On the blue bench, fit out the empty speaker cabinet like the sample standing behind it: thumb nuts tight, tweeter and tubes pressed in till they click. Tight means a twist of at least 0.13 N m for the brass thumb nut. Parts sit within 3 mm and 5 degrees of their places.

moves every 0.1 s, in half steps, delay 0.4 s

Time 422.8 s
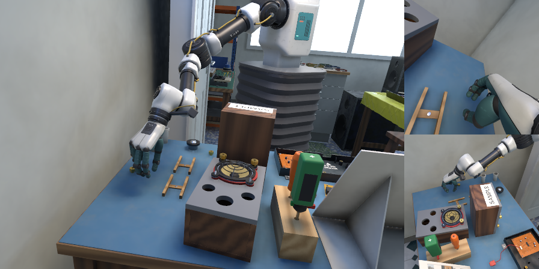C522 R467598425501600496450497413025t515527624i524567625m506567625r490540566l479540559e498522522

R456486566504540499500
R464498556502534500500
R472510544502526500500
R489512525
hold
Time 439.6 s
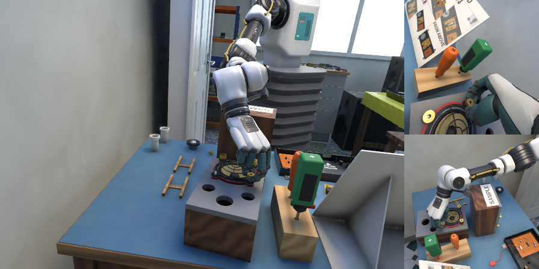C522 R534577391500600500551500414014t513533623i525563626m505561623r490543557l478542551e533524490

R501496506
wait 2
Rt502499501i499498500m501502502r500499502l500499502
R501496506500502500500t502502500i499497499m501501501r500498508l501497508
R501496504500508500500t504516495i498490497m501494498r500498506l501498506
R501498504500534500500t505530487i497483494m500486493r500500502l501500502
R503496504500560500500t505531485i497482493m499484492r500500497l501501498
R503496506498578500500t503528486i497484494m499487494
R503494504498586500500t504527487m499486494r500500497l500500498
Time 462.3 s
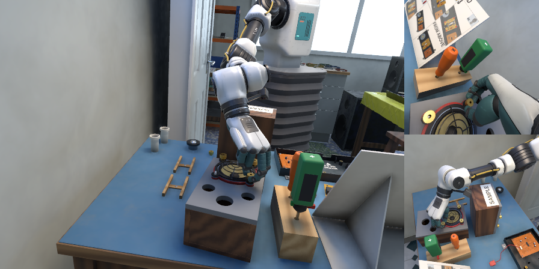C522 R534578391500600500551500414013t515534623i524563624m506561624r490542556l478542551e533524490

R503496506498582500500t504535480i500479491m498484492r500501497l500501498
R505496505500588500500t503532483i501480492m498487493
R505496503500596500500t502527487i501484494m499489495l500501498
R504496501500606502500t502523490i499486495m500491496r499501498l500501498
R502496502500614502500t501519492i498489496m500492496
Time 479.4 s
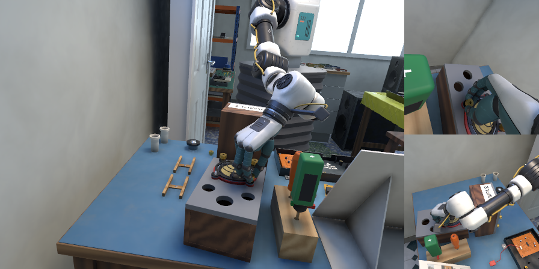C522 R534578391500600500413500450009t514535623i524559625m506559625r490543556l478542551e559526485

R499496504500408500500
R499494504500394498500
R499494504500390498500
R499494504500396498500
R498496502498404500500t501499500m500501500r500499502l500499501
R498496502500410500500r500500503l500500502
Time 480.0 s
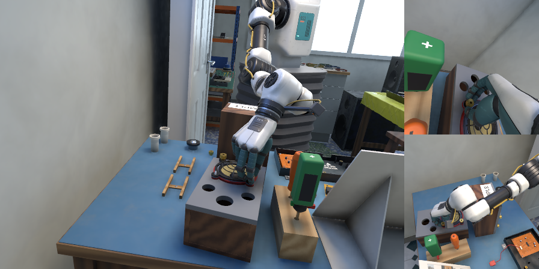C522 R535578391499600501440500420015t513532624i524563625m506562625r490543556l478542551e550534492

R498496502500418498500
R498496502500428498500r500500502l500500501
R499496504500454498500t499498501r500499501l500499501
R499496504500480500500
Rt498499500
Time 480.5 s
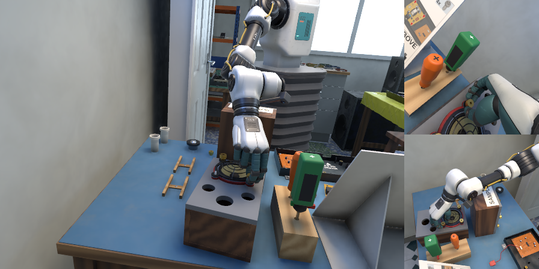C522 R534578391499600500519500402016t515532623i524563625m506563625r490542557l478541552e534531495

Rt497498500l501500501
R499498504t498497500m500499500r500499503l501499503
R499498504t500503499i500498499m500498499r500498506l501498506
R499498504500502500500t502519494i499490497m500491496r500499504l501499503
R499500506500522500500t504534484i497483493m499484492r500500499l501500499
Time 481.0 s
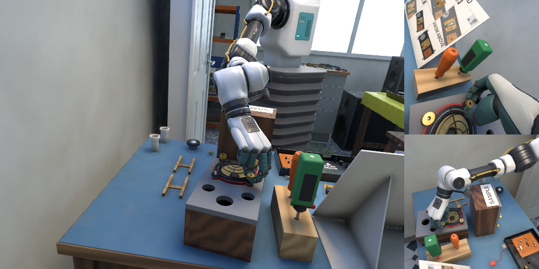C522 R534578391500600500551500414016t516532624i524563625m506563625r490542559l478541554e534524490

R501496506500548500500t506541476i496478490m499481489
R503496504500570500500t506539477m499483491
R502496502498584500500t505537478i497477490r500500497l501501498
R502496502498590500500t502536479m500486493l500501498
R502494502498596500500t499532482i499477490m504492496r500501497l500501498
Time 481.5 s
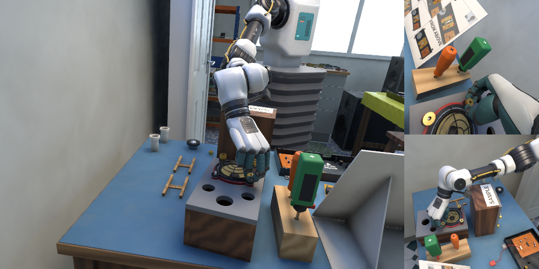C522 R534578391500600500544500410007t516537622i523560624m505558623r490541563l479539557e533525490

R502492498500604500500t500526487i493486495m503493498r500501497l500500498
R502502498502612500500t501498504i499503503m501499502l500501498
R506498497500608502500t499470515i503515507m501512507r500499508l501498504
R506496501500594502500t499471513l500499503
R505498503500560502500t499471512l500499506
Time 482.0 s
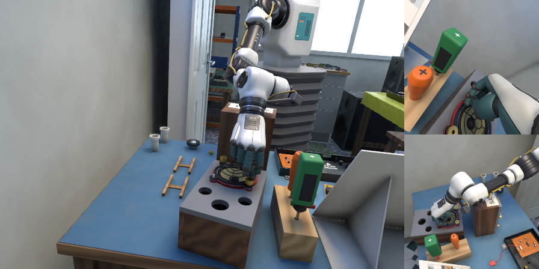C522 R534577392500600500475500403000t516563610i521544618m505547618r490541559l479541554e538535497

Rr500500502l500500504
hold
Ri502510503
R501496504500500500500t498471513i502511503m500510504
Rt498470513i503511503
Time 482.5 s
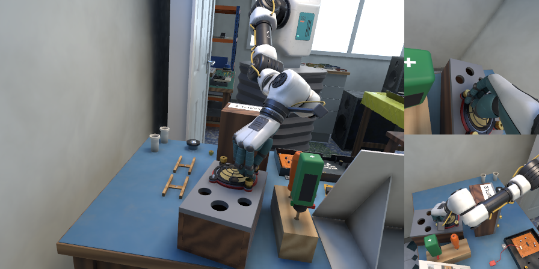C522 R534578391500600499418500443000t516562612i523550622m505550622r490540566l478539557e556529487

Ri502512502m500511503
hold
Rt497471511i503511502m500510503
R498492502t497464511i504517504m501516504
R498478502t496464511i504518505
R498468502500494500500i504517504
R495468497498482500500t499484503i503514504
R495478495500468500500t501496500i499507502m500501500
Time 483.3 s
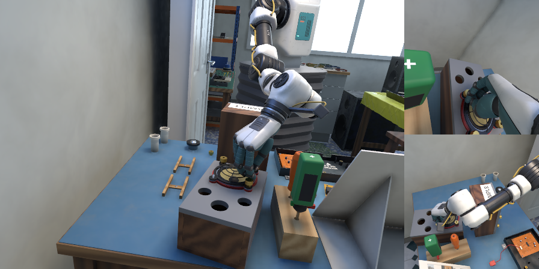C522 R535577391500600499417500444000t516560614i524551621m505552622r490540566l479539559e557529487

R497486493500460500500t501500500i498501501m500499500
R497490493500458500500t501500500i498499500
R499496494500460500500t501501500i499498499
R497496494500460500500
R497498494500460500500t501501500i499499500
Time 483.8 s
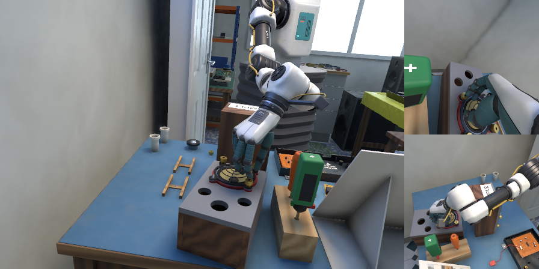C522 R534573390500600499424500435028t512526625i527569626m506568626r490540566l479539559e554530488

R497498493500460500500i499499500
R497498493500460500500t501501500m501500500
R497498493500462500500t501501500i499499500
R497496494500466500500
R500496498500474500500
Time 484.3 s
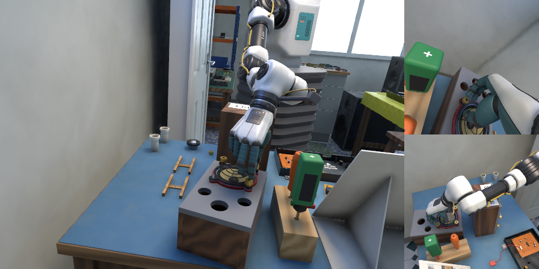C522 R533573388500600500450500414026t514526625i525568625m506567625r490540566l479539559e547531490

hold
R500496502
hold
hold
R501506504t500502500i500498500m500498500
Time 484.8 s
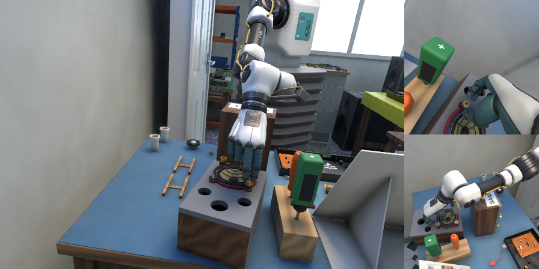C522 R532573386500600500477500403024t514527625i524566625m507567625r490540566l479539559e543529490

R501516504t501505499m500497499
R501522504t501501500i500499500m500499500
R501520504m500499500
R501512504
Rt500499500
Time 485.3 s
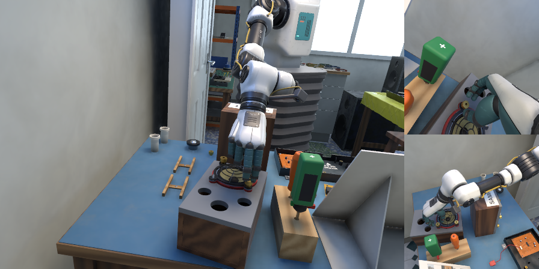C522 R532573385500600500479500402024t515528625i524566625m507567625r490540566l479539559e543529490

R501500506500498500500
Rt499498500
hold
R501500504
Rt499497501
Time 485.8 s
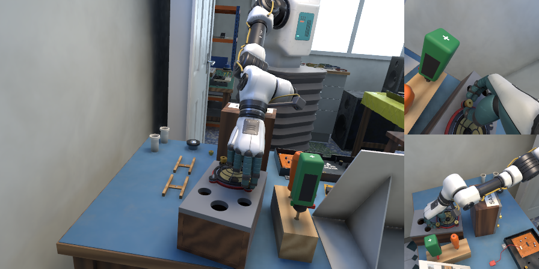C522 R532578385500600500478500402019t515530624i524565626m507564625r490540566l479539559e544529490

hold
Rt500503501i500495500m500495500
Rt500504500
Rt500505499i500497499m500497499
Rt501518494i499491497m499491496r500500498l500500498
Rr500500497l501500497
Rt502521492i498490497m499490496
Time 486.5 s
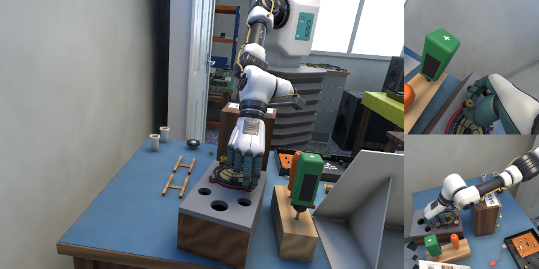C522 R532578385500600500479500402019t515530624i524564626m507564625r490540566l479539559e544529490

Rt502523490i498489496m500490495r500500497l501501497
Rt502521491m500490496r500500497
R501496506t501519493i498490497m500492497l500500498
R502496510t501517494i498491497r500500497l500500498
R505496515t500515495i498492497m500493497l500500498
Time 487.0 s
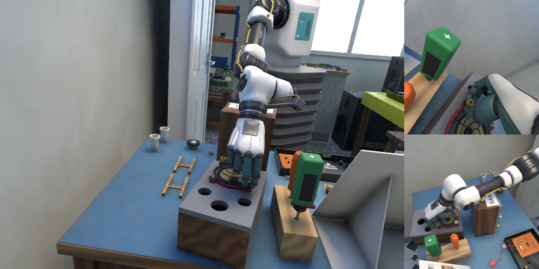C522 R532578385500600500479500402008t516536624i524559625m506559624r490540563l479539557e544529490

R506496519t500511497i499493498m500494498r500501497l500501498
R509496523t500506498i499494498m500495498l500501498
R507496525t499504499i499494498m500495498
R507498525t499502499i499495498m500496498r499501499
R504498522t499501500
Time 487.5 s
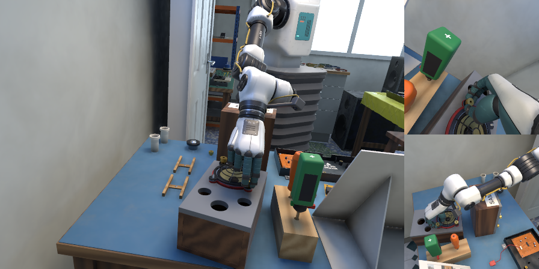C522 R532578386500600500479500402008t516538623i524561625m506560625r490540559l479540554e543530491

R503498518i499495499r499502500
Rt500504499i498492498m500493498
Rt500506498i498491498m500492497r500501499
Rt500505498i498492497l500501499
R502498508t500503499i499494498m499494498
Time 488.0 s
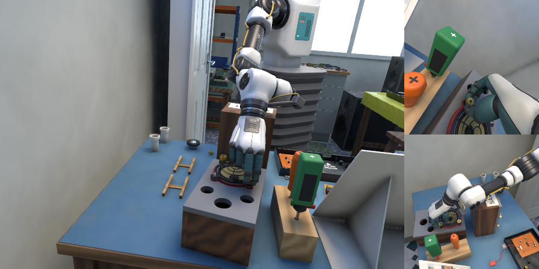C522 R533578390500600500479500402010t515537624i524562625m506562625r490541557l478541552e540534495

Rt500504498i498492497m499493497
R501498506500502500500t501514495i498487496m499488495r500500501l501499501
R500498502t503525489i497481493m499483492
Rt504530485i496478491m499480490l500500501
R501498504502508500500i496480491m499482490r500501499l500501500
R501498504502528500500i496481492m501484492l500501499
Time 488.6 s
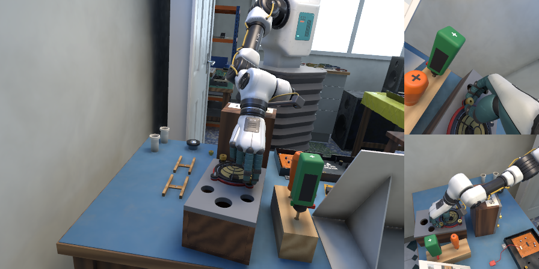C522 R534578390500600500479500402009t515537623i524562625m506561625r490542556l478542551e539534495

R499496504500546500500t503528487i497481492m503487494
R500496502498540500500t503525489i495482493m502496499
Rt501521491i494484494m500499500
Rt500516494i494486495m500501501r500500499
Rt499511496i496488496m501504502
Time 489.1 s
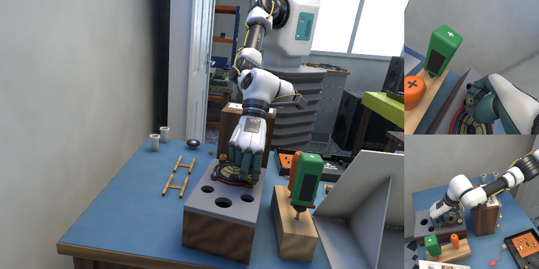C522 R533578390500600500468500405002t515539623i526560625m505552622r490543557l478542551e541534494

Rt499508497i497489496m501505502
Rt500504498i498494498m500502501
Rt500501500i500499500m500499500r500500501
R502498500502498500500t500499500i500502500m500501500
Rt500497500i500504500m500504500
R504498499500478500500t499495500i499505500m500508501r500499502l500499501
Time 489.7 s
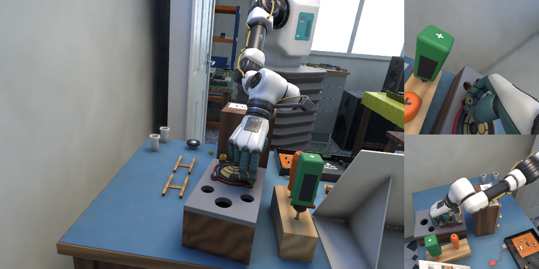C522 R533578390500600499456500410004t516538623i525562626m505553623r490543556l478542551e545534494

R504498499500444500500t499494500i499503499m501512502r500498503l501497503
R502496498500416500500i499500499m501513503r500499503l500499504
R500496498500406500500t498495501i499498500m502511503r500499507l500499503
R498496500498418500500t496496501i499498500m501505502l500501504
R496496503498450498500t495496501i499498500m500499500r500499505l501499505
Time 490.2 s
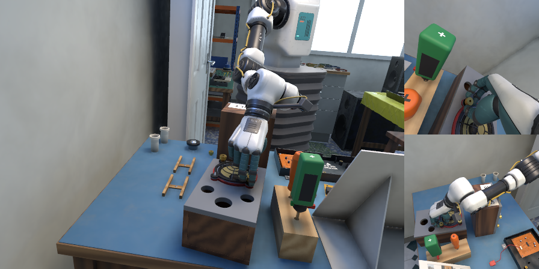C522 R533578390500600500464500407012t517534624i525566626m505555622r490542557l478541551e545534493

Rt494495501m500496500l501499504
R497498505
Rt494495501
Rt495495501i500498500m500497500
R495500507500502502500t498504499i500497499m500497499
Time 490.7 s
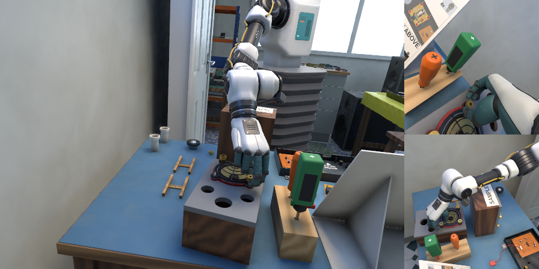C522 R534578389500600500522500402020t518531624i524564625m506567625r490540565l479540558e536529492

R494500509500504502500t500520493i499490497m499490496r500500498l500500498
R494500511500526502500t503535483i497483493m499483491r500500497
R495498507500556500500t504541476i497480491m499480489l501500497
R499496504500582500500t504537478m499482490r500500497
R498496502500596500500t503536479i497479491m500483491r500500497l501501498
R500496500500604502500t502533481m503492496l500500498
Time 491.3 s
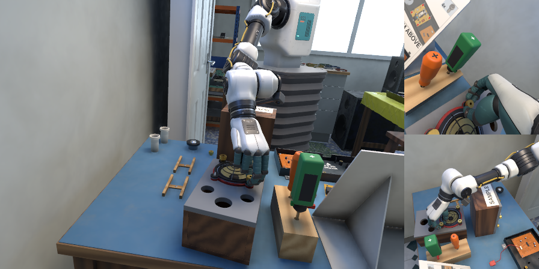C522 R534578389500600500522500402012t517534623i523560624m506560624r490540565l479539559e535529492

R500496498500608502500t501528485i495482493m502501502r500500497l500500498
R499494496500598502500t501523490i493486495m501505504l500500498
R499494496500562502500t500516494i493490496m501509505r500501497l500501498
R497496496500528502500t499509497i495491497m501512506l500501498
Rt497503499i497492497m501513505r500501498l500501498
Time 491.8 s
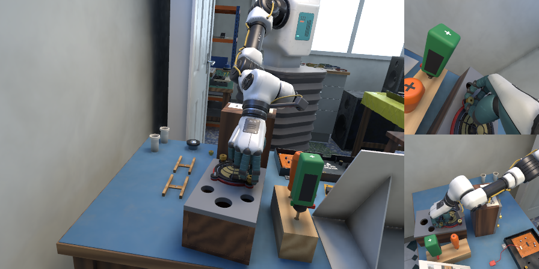C522 R533579390501600500460501408000t517540622i528559624m504548619r490540561l479540555e544534494

Rt497500500i498493498r499501498
Rt497498501i498495499l500501499
R498496502500512502500t498500500i498494499r499502499
R498498502500526502500t499506498i497489497
R500498502500528500500t500507497i497488495m501508503
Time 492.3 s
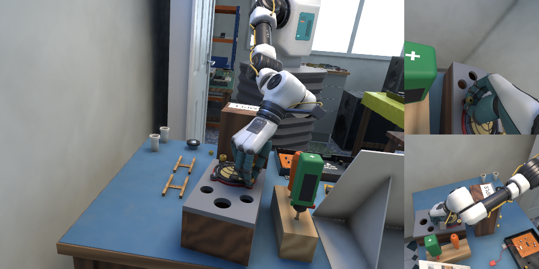C522 R534579390501600500424501434003t518539622i525563625m505550621r490541557l479540552e555529487

Rt502507498i498491497m500495498
Rt504511497i498489497m500492497
Rt505518494i498486496m500489496
Rt504523490i497483493m500489495
Rt502515494i498489496m500494497
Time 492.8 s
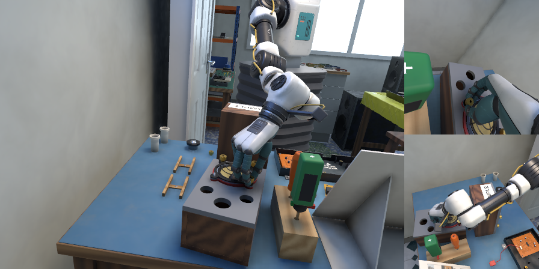C522 R533579389500600500417500444010t514536623i524561625m506561625r490543556l478541551e558525484

Rt500503499i499498499m499499500
R501496506500498502500t499498500i500502500m499503500
Rt499497500i500503500m500504500
R499496506500488500500m500503500
R499496504500458500500
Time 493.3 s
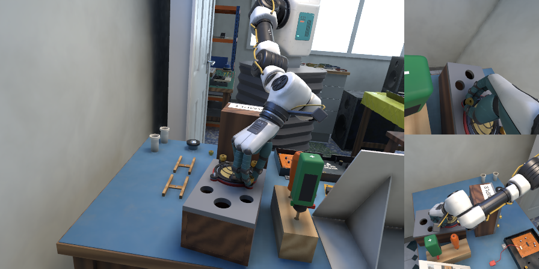C522 R533579389501600500416500446008t516536623i523561625m507558624r490543556l478541551e559525484

R499494504500426500500
R499494504500408500500
R499494504500402498500i500499500
R500494502500402498500
R498494502498404498500
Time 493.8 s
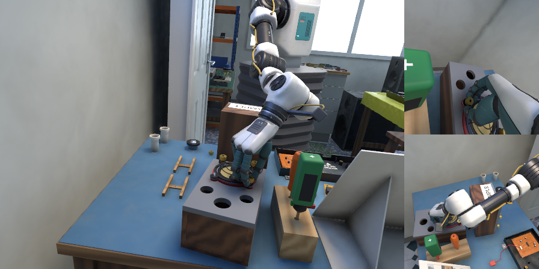C522 R533579389500600500422500437015t515533623i524565625m506561624r490543556l478541551e556528486

R498494502498406500500t496499500
R496496503498412500500t495498501i500499500
R498496502500438498500t495496501
Rt495495501m501499499
R501496504t494495501
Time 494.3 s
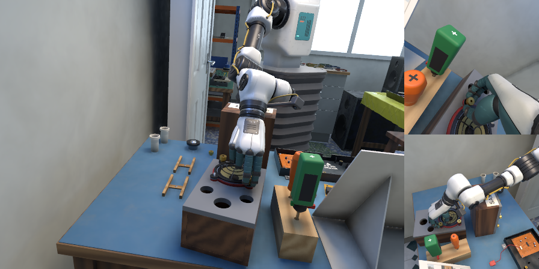C522 R533579389500600501488501401014t519535623i524565626m506562625r490543556l478541551e539532494

R499496506500500500500
Rt494495501m500498499
R497498507t495495501
R497498505t498495501i500498499m500500501r500497510l501498509
R497498505500504500500t500503500i499495499m500498500r500498508l501498507
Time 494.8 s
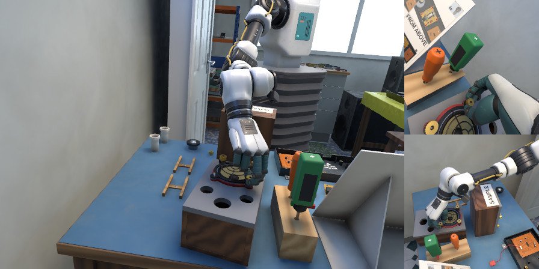C522 R533578389500600500531500405013t517535623i524564626m506562624r490543556l478541551e535527491

R497498505502516500500t500509497i499493498m499495498r500499504l501499504
R497500507502544502500t500512496i499493498m499493497r500500497l500500498
R499498504502568502500t500512496i499492498m499492497r500500497l501500497
R501498504500586502500r500500497l501501498
R501498504500596500500t500510497i498492498r500501497l501501498
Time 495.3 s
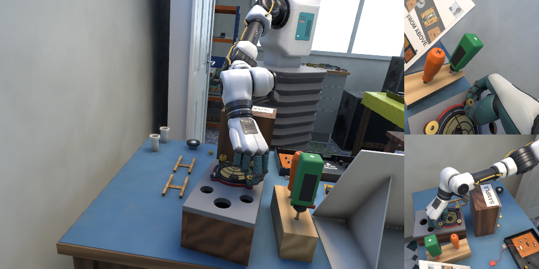C522 R533578389500600499531499405012t516535623i524562625m507563625r490540563l479539557e534527491

R501498504500604500500i498492497l500501498
R498498502500610500500r500501497l500500498
R498498502500594502500
R499496504501556504500t500512496m500496498r500501498l500501498
hold
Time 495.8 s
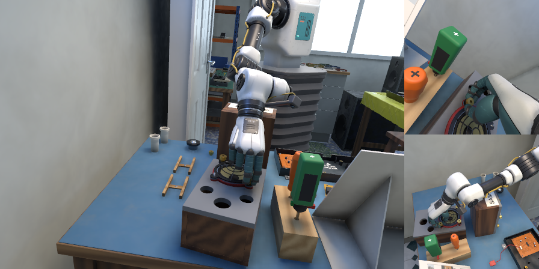C522 R533578389500600500478500402008t516537623i524561625m506560624r490541560l479540554e541533494

hold
hold
R497496507500516500500
R497498505500528500500
R497498505500526500500
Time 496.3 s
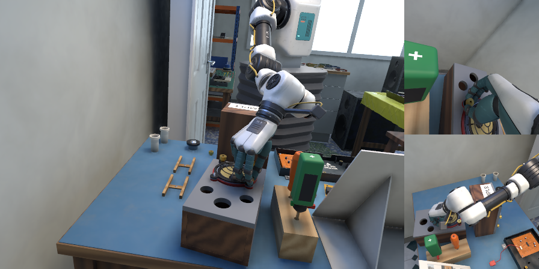C522 R534578389500600500427500432008t516536623i524560625m505560624r490542556l478541551e555529488

hold
hold
hold
R495496507502498500500t500506498i499497499m500498499
R497496507502492500500t500501500i500500501m500500501
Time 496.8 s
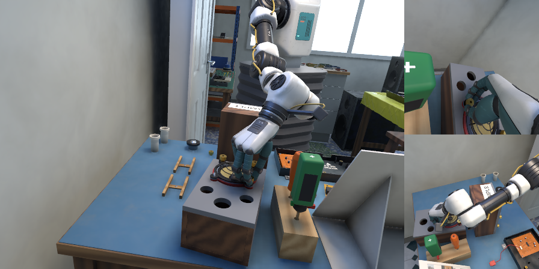C522 R534578389500600499419500442008t515536623i524560624m505560624r490542556l478541551e558526485

R495498507502464502500t500498500i500502500m500502500
R495498507500434502500
R495498507500412500500
R499494504500404498500
R501494504500402498500
